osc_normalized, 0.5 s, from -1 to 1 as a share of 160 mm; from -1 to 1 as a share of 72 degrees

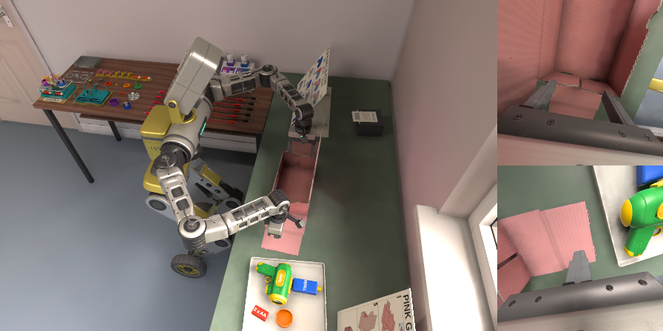R 453 -304 825, 0 -3 -100, -7 -100 3, 0. L 498 100 856, 0 -11 -99, -100 6 -1, 86. Base. Camera 529 -945 1942, -17 64 -75, 98 20 -5

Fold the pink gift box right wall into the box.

[0.062, -0.250, -0.279, 0.000, 0.000, 0.000, 1.00, 0.000, 0.000, 0.000, 0.000, 0.000, 0.000, -0.57, 0.000, 0.000, 0.000]
